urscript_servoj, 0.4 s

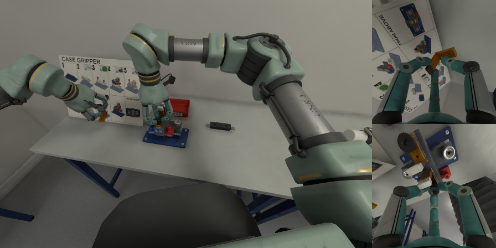R joints 103 8 -89 89 -114 113 29, 473 37 160, 0 0 -100, -97 -26 0, 20, tips 0 -18 146, 16 8 146, -15 9 146. L joints 95 55 -86 110 -136 91 -155, 583 278 148, 52 -5 -85, -85 8 -53, 24, tips 0 26 147, 16 -7 148, -16 -7 148. Torso joints 319. Base. Camera 106 -10 504, 68 -10 -72, -15 -99 0
servoj([1.8026, 0.1327, -1.5555, 1.5451, -1.9978, 1.9766, 0.5087]) # right
rq_move(220) # right
set_thumb([0.000, -0.018, 0.146]) # right
set_index([0.016, 0.008, 0.146]) # right
set_middle([-0.015, 0.009, 0.146]) # right
servoj([1.6583, 0.9596, -1.4990, 1.9195, -2.3756, 1.5863, -2.7087]) # left
rq_move(211) # left
set_thumb([0.000, 0.026, 0.147]) # left
set_index([0.016, -0.007, 0.148]) # left
set_middle([-0.016, -0.007, 0.148]) # left
set_torso([0.319])
set_base([0.000, 0.000, 0.0000])

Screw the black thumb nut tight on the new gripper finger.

servoj([1.8170, 0.1308, -1.5763, 1.5407, -1.9695, 1.9541, 0.3101]) # right
rq_move(217) # right
set_thumb([0.000, -0.020, 0.146]) # right
set_index([0.017, 0.009, 0.146]) # right
set_middle([-0.016, 0.010, 0.146]) # right
rq_move(237) # left
set_index([0.008, -0.006, 0.145]) # left
set_middle([-0.008, -0.006, 0.145]) # left
set_base([0.000, 0.000, -0.0004])
